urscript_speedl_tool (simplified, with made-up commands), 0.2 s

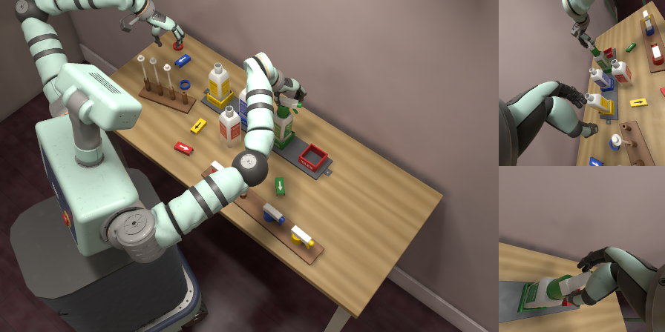R 121 1164 943, 0 100 0, 97 0 25, 47, tips 10 10 104, 20 69 105, 6 70 105. L -241 1079 1094, 0 100 0, -100 0 -2, 40, tips 12 -13 105, 20 -66 105, 6 -66 105. Base. Camera 1385, 0 85 52, 100 0 0

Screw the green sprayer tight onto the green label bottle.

right: speedl(in_tool([-0.005, -0.005, 0.000, 0.01, 0.01, 0.68]), a=5)
right: rq_move(112)
right: set_thumb([0.000, 0.000, 0.000])
right: set_index([0.000, 0.000, 0.000])
right: set_middle([0.000, 0.000, 0.000])
left: speedl(in_tool([0.000, 0.000, 0.000, 0.00, 0.00, 0.00]), a=5)
left: rq_move(127)
left: set_thumb([0.000, 0.000, 0.000])
left: set_index([0.000, 0.000, 0.000])
left: set_middle([0.000, 0.000, 0.000])
set_base([0.000, 0.000, 0.00])
